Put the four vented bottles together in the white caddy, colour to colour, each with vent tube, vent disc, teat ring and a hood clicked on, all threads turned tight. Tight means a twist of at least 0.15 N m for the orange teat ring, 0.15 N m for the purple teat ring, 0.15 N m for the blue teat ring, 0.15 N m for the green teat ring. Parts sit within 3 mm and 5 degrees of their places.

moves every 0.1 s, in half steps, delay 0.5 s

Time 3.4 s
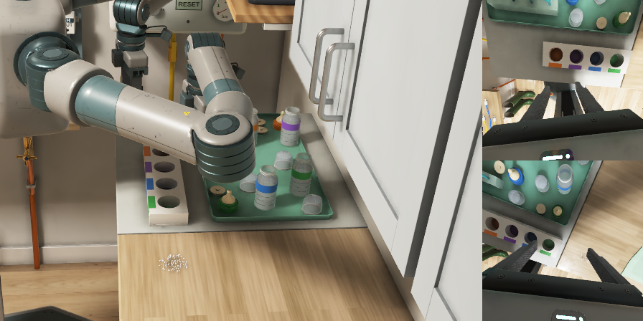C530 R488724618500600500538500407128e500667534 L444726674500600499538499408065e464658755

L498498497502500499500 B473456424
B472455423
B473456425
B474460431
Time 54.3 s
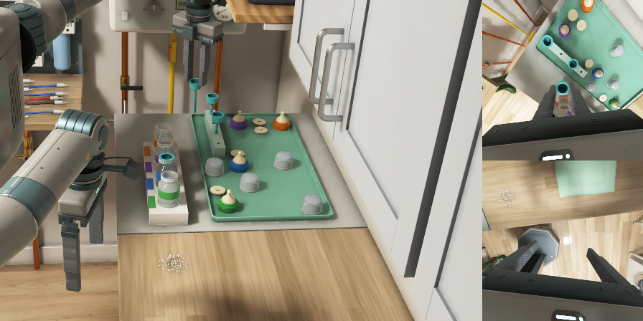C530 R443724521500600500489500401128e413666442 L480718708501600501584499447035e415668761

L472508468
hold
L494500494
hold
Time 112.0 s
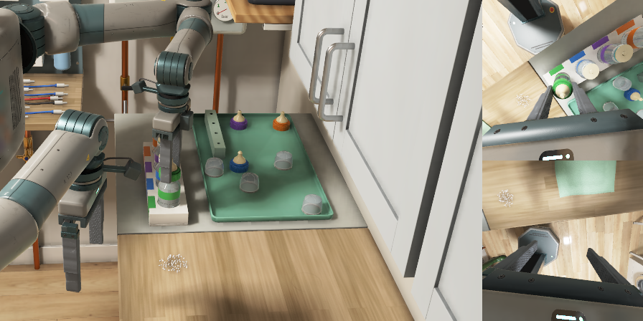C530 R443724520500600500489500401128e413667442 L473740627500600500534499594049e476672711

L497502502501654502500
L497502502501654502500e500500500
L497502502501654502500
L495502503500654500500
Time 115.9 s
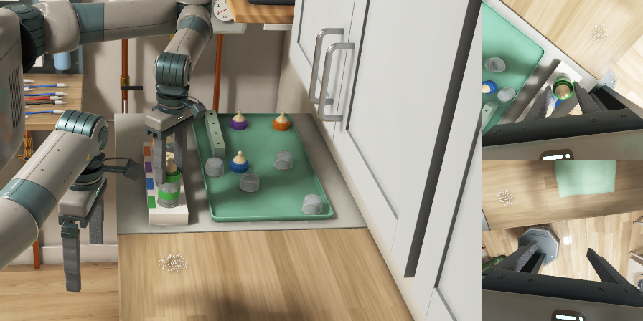C530 R443724520500600500489500401128e413667442 L472741627500600500452500412057e475671712

L497500502500338500500
L497500502499338498500e499500503
L498500501499338498500
L498498501499338498500
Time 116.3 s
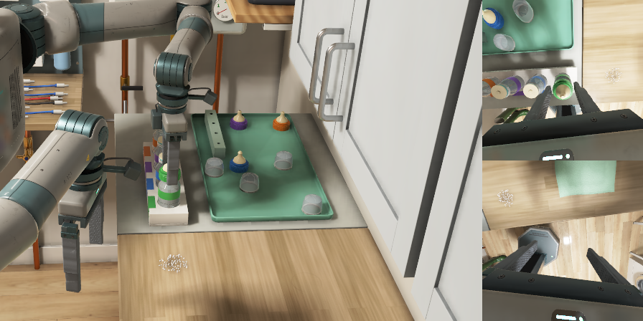C530 R443724520500600500489500401128e413667442 L472741627500600500544500410057e476671711

L498498501500338500500
L498498501500338500500
L498500501500340500500e501500502
L498500501500340500500
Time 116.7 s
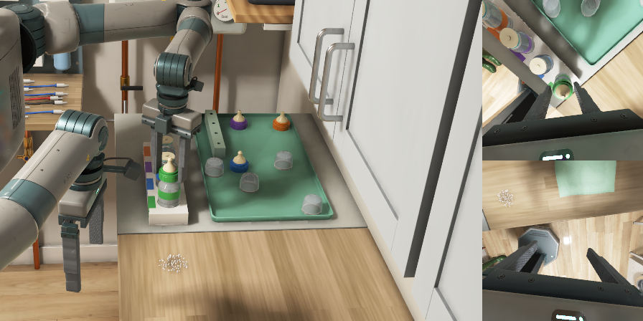C530 R443724520500600500489500401128e413667442 L472741627500600500593500464057e476672711

L498498501499338498500
L498498501499338498500
L497498502499338498500
L497498502500338500500e500506500
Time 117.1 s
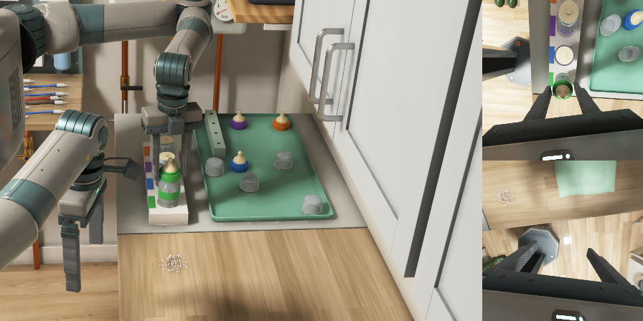C530 R443724520500600500489500401128e413667442 L472741627500600500589500546057e476673711

L497498502500338500500
L498498501500338500500e501498502
L498500501500342500500
L498500501500378500500
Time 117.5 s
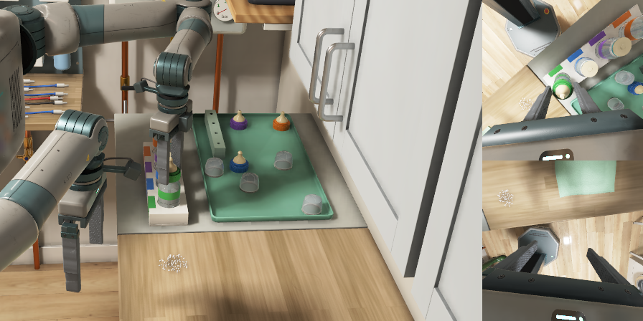C530 R443724520500600500489500401128e413667442 L472741627500600500524500597057e475673712

L498498501500424500500
L498498501500464500500
hold
hold
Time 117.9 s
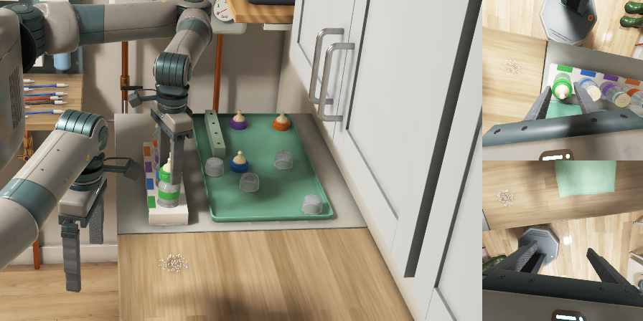C530 R443725520500600500489500401128e413667442 L472741627500600500435500576057e475673712

hold
L498498501500500500460
L498498501500500500460
L498498501500500500490
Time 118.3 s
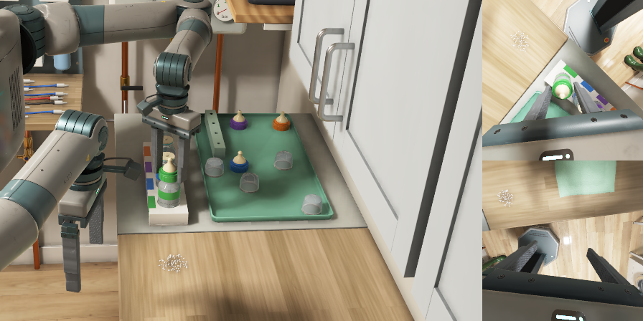C530 R443724520500600500489500401128e413667442 L472741627500600500414500551057e475673712

L498498501500500500490
L498500501500504500490
L498500501500538500500
L497502502500582500500
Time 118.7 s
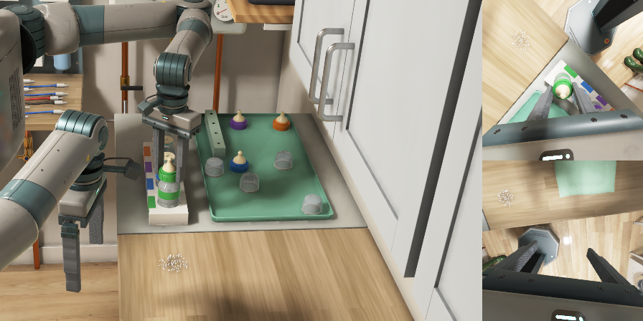C530 R443724520500600500489500401128e413667442 L472741627500600500413500550049e475673711

L498502501499624498500e499496503
L498502501499646498500
L498502501500656500500
L498502501500660500500
L498502501500662500500e499502503
L497502502498662501500
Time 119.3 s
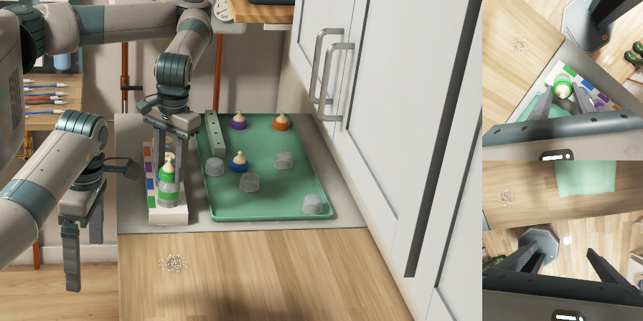C530 R443724520500600500489500401128e413667442 L472741627500600500422499562049e476674711

L497502502498662501500e498496501
L497502502500660500500
L497502502500660500500
L498502504500662500500e499498498
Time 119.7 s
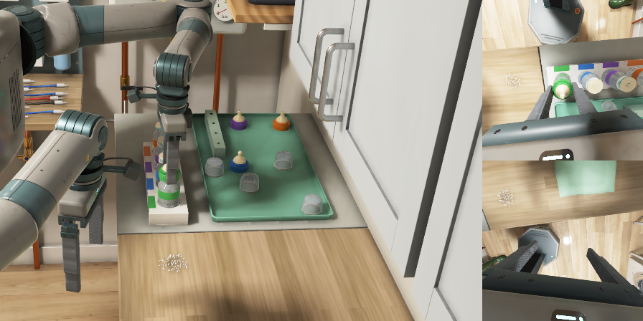C530 R443724520500600500489500401128e413667442 L472741627500600501498499600049e476673711

L498502504500662500500
L498502504500662500500
L498502504500660500500e499500498
L499502503501660502500
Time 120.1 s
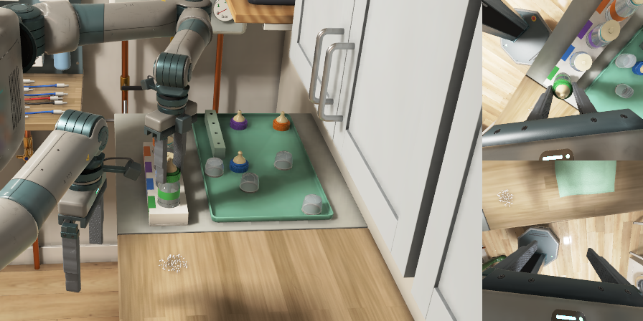C530 R443724520500600500489500401128e413667442 L472741627500600500567500575049e476673711

L499502503503660501500e503494498
L499502503502662499500
L499502503502662499500
L499502503500662500500e500496500
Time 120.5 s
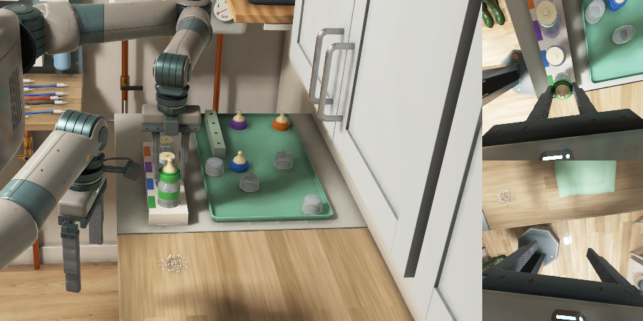C530 R443724520500600500489500401128e413667442 L472741627501600500600499499049e475672712

L499502503500662500500
L499502503500660500500
L497502502502660499500
L498502501502660499500e503498493
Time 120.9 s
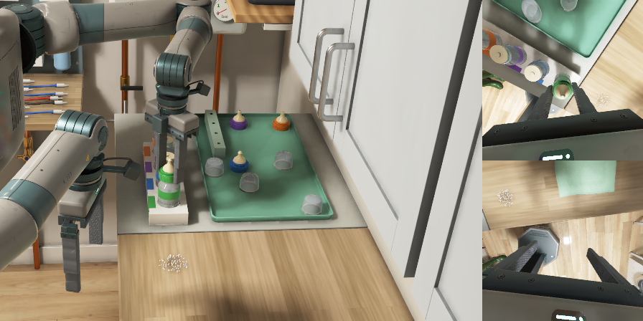C530 R443725520500600500489500401128e413667442 L472741627500600500566500425049e475672712

L498502501502662499500
L498502501500660500500
L498502501500628500500e501498502
L497502502500582500500
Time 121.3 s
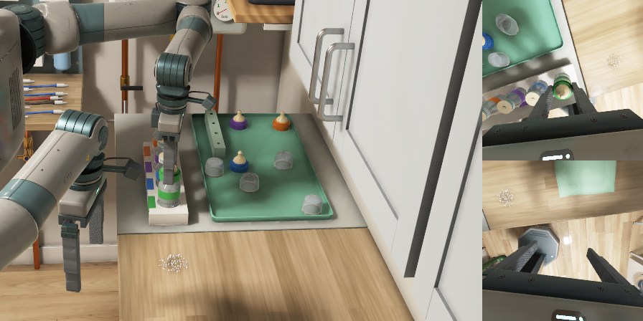C530 R443724520500600500489500401128e413667442 L472741627500600499477499403049e475671712

hold
hold
hold
hold
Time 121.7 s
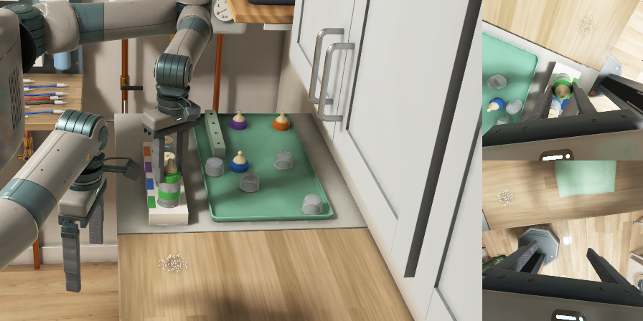C530 R443724520500600500489500401128e413667442 L472741627500600500418500443049e476671711

L498498501
hold
hold
hold
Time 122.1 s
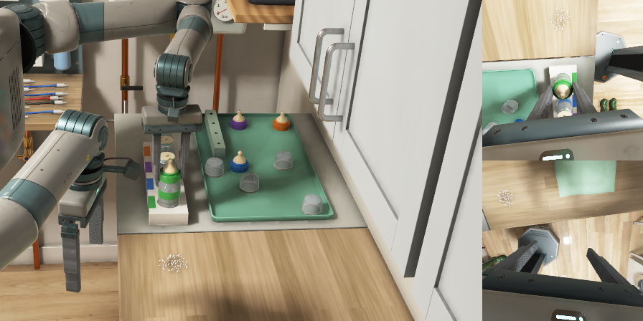C530 R443724520500600500489500401128e413667442 L472741627500600500403500476049e476670711

hold
L498498501500500500510
L498498501500500500509
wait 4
L497500502499474498500
L497500502499428498500
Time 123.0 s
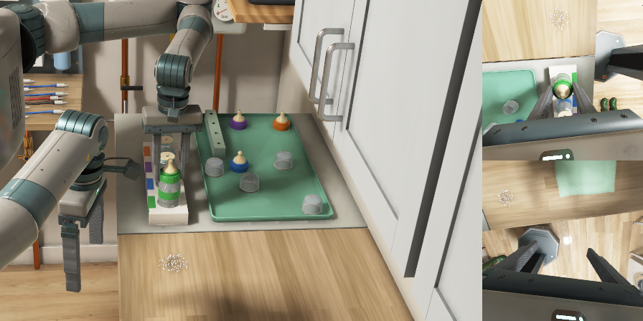C530 R443724520500600500489500401128e413667442 L472741627500600500403500476049e476670711

L497500502499384498500
L498498504500354500500e499504503
L498498504500342500500
L498498501500338500500
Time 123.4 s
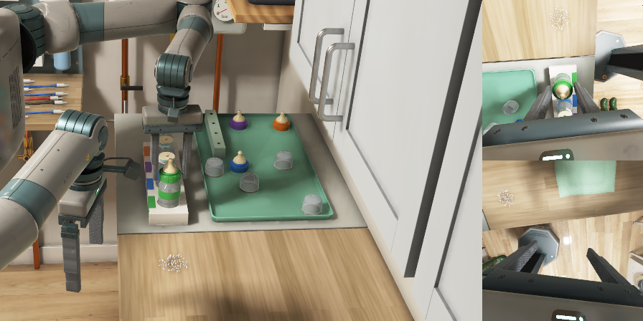C530 R443724520500600500489500401128e413667442 L472741627500600500403500474058e476670711

L498500501500336500500e501500502
L498500501500336500500
L498498501500336500500
L498498501500336500500
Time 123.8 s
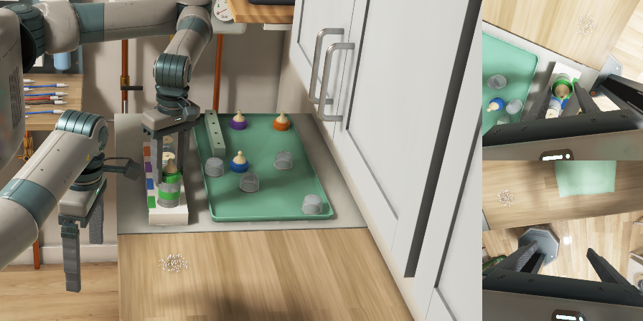C530 R443724520500600500489500401128e413667442 L472741627500600500439500421058e475671712

L498498501500336500500e500506500
L498498501499336498500
L498498501499336498500e499502503
L497500502499336498500
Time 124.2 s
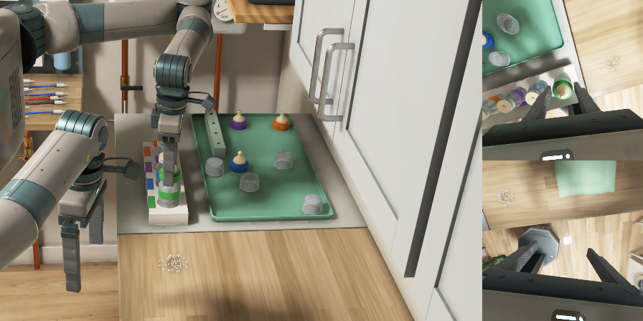C530 R443724520500600500489500401128e413667442 L472741627500600500510500400058e476671711

L497500502500336500500
L498498501500336500500e501502497
L498498501500362500500
L498498501499406498500
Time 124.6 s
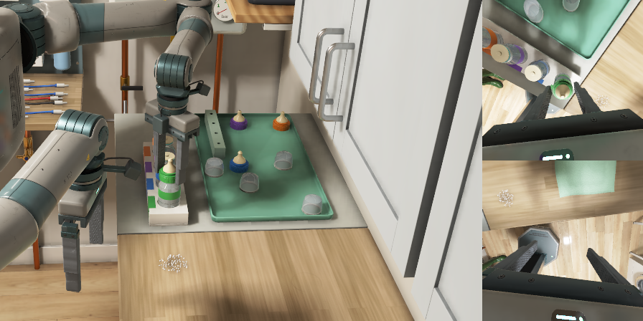C530 R443724520500600500489500401128e413667442 L472741627500600500582500443058e476672711

hold
hold
hold
hold
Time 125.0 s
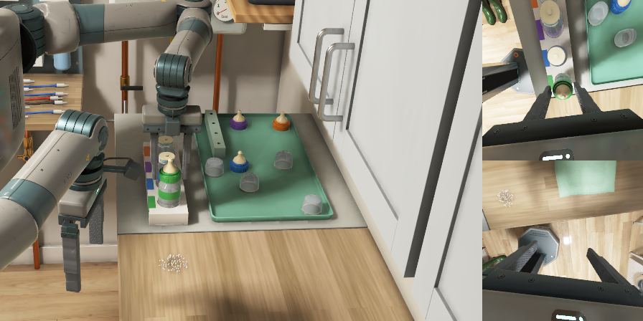C530 R443724520500600500489500401128e413667442 L472741627500600500597500525058e476673711

hold
L498500501500500500460
L498500501500500500460
L498500501500500500460
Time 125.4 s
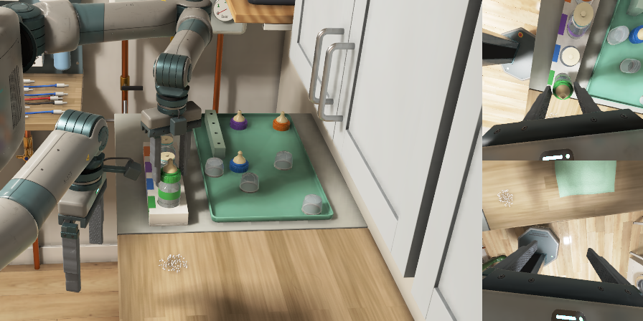C530 R443724520500600500489500401128e413666442 L472741627500600500585500553058e475673712

L498500501500500500490
L497502502500524500490
L497504502500566500490
L495508503500608500500
L494512501500634500500e500504500
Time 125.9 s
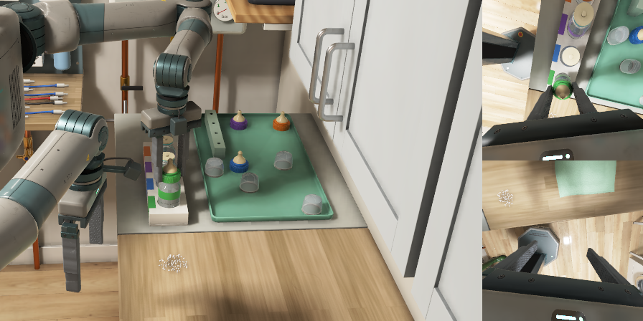C530 R443724520500600500489500401128e413666442 L472741627500600500585500553049e475673712

L492516502501646502500e501502502
L492520502501650502500e500506500
L492522502501642502500e500510500
L493522504501624502500e499510503
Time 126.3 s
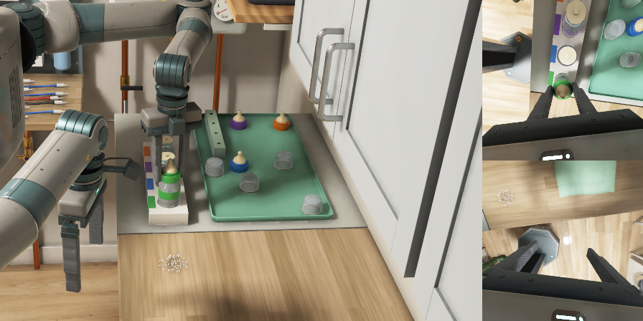C530 R443724520500600500489500401128e413666442 L472741627501600500592499538049e475673712

L493522504501606502500e499510503
L493520504502594503500e501506502
L493518504502590503500
L493518504502588503500
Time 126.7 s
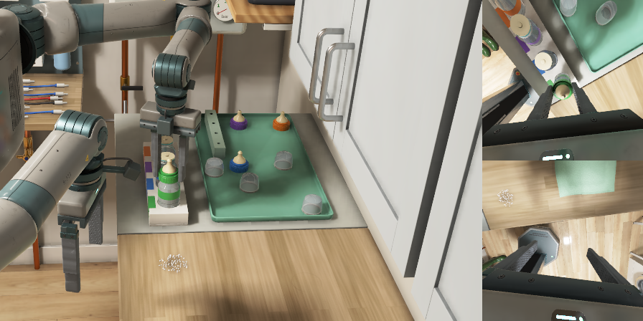C530 R443724520500600500489500401128e413667442 L472741627501600500594499465049e475672712

L493518504501588502500
L493518504501588502500
L493516504501588502500
L493516504501588502500
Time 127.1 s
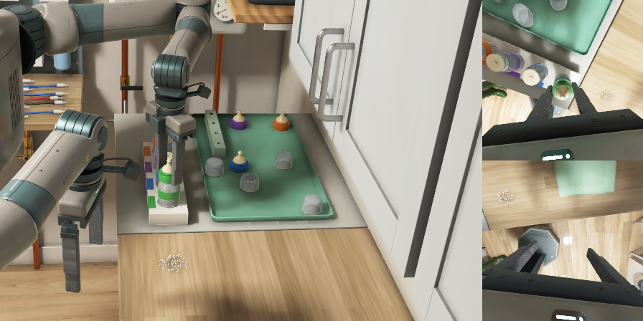C530 R443724520500600500489500401128e413667442 L472742627501600500556499417049e475671712

L493516504501580502500
L499498503500480500500
hold
hold
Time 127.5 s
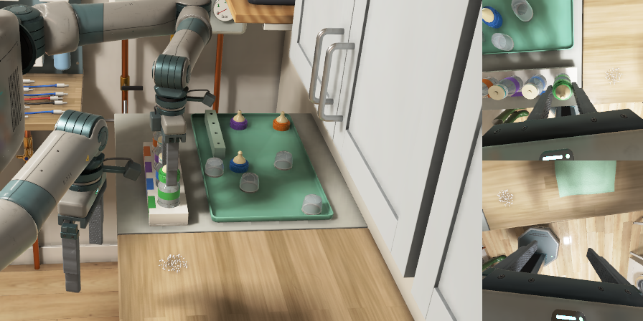C530 R443724520500600500489500401128e413667442 L472742627501600499519499402049e475671712

hold
hold
hold
hold
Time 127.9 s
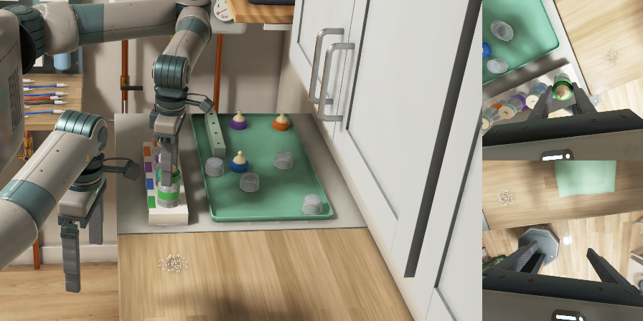C530 R443724520500600500489500401128e413667442 L472742627501600500493500400049e475672712

L498500501500500500513
hold
hold
hold
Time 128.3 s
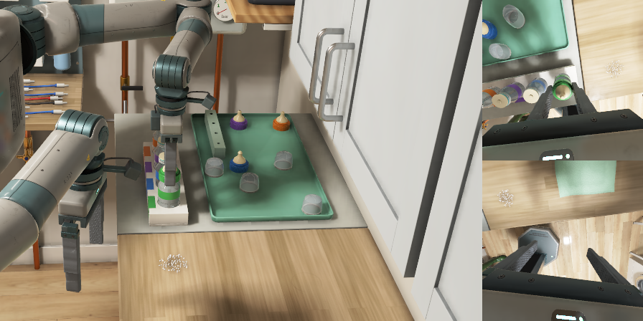C530 R443724520500600500489500401128e413667442 L472742627501600500511500401049e475672712

L497486502500498500500
L497460502500494500500e499472503
L501430509498484501500e492450507
L509410523498466501500
L522408545498446501500
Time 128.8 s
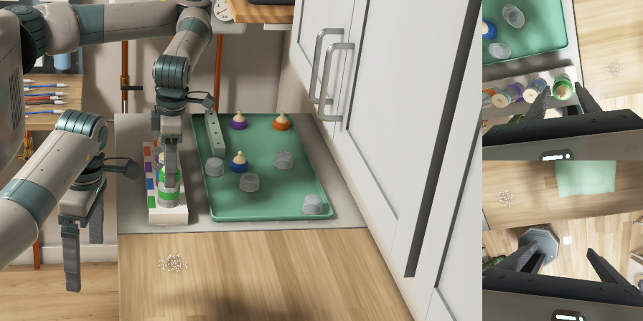C530 R443724520500600500489500401128e413667442 L472742627501600500511500401062e475672712

L539420577501430502500
L556440604501418502500
L565462624501412502500
L572482636500408500500e419498598
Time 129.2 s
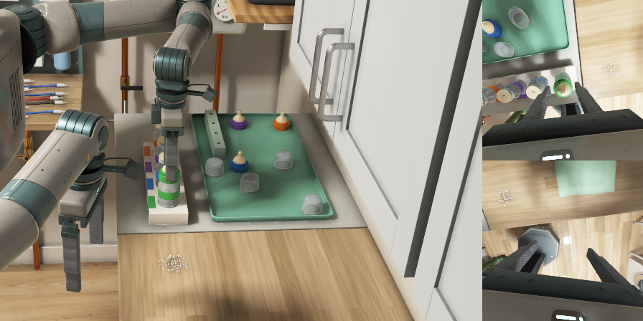C530 R443725520500600500489500401128e413667442 L473734628501600499518499402062e475667713

L574498640500408500500
L575508641500406500500
L575516641500406500500
L575522641502406499500
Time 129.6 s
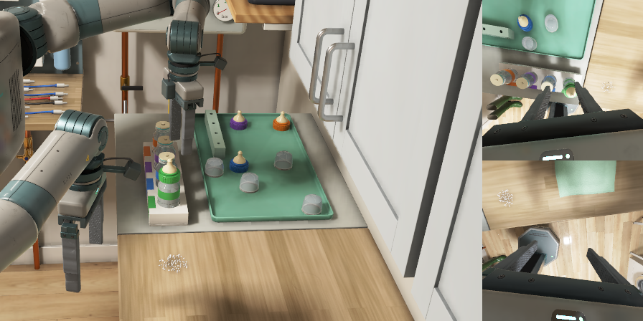C530 R443724520500600500489500401128e413667442 L479725638500600500549500413062e469662721

L574528640502408499500
L574532640502408499500e453512538
L573534638502408499500e460514531
L575536637502406499500e469512523
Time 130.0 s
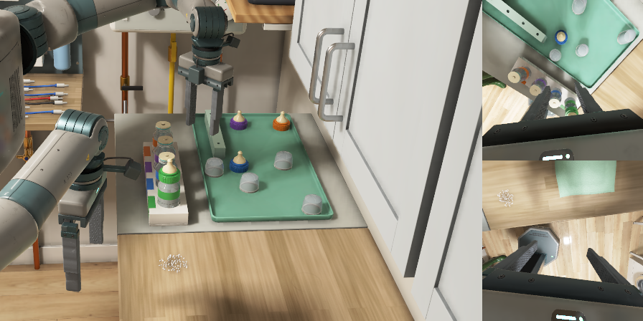C530 R443724520500600500489500401128e413667442 L490724659500600499584500446062e457662735

L575538637502406499500
L574540635502406499500
L574542635502406499500
L574542635502408499500
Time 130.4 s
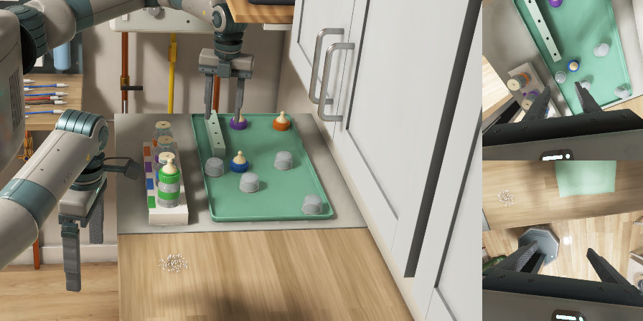C530 R443724521500600500489500401128e413667442 L504729683499600499600501499062e445666745

L573544633502408499500
L575544632503408498500
L574546631503406498500
L575546630503408498500e546512468
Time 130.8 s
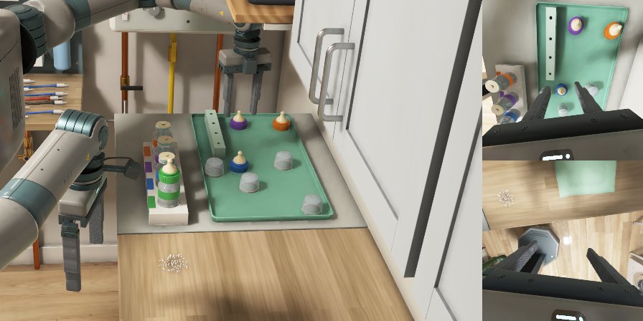C530 R443724521500600500489500401128e413667442 L514734701499600499591501541062e442668747

L572546627502410499500
L567542619503420498500
L560536604503436498500
L546526580503454498500
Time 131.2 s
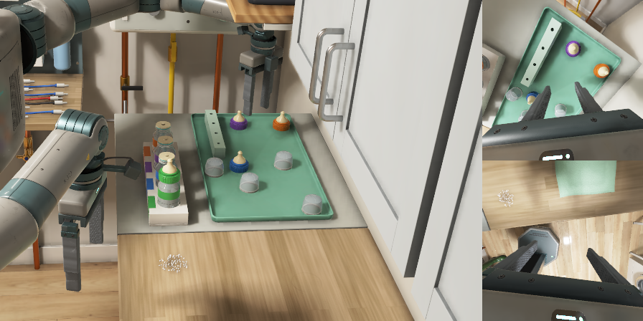C530 R443724521500600500489500401128e413667442 L525741721499600498561502579062e443670747

L529516548
hold
hold
hold
